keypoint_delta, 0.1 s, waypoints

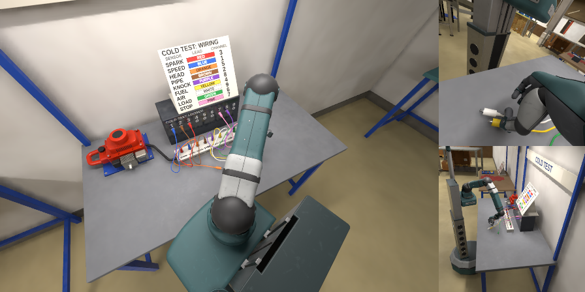R 166 808 479, 24 95 -18, -62 0 -79, 13, tips 17 27 107, 17 67 108, 7 44 74. Base. Head -46 54. Camera 849, 0 81 59, 100 0 0

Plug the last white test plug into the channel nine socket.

R529526499501500497491500493t500500500i500500500m500500500 B500500500 E504499
